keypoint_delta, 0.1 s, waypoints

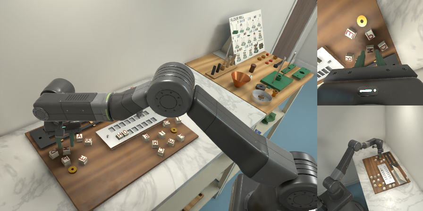R -231 710 602, 0 100 0, -95 0 -30, 30. Base. Camera 1588, 9 63 77, 99 -14 0

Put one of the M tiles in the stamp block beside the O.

R500513497495500498504500501 B500500500
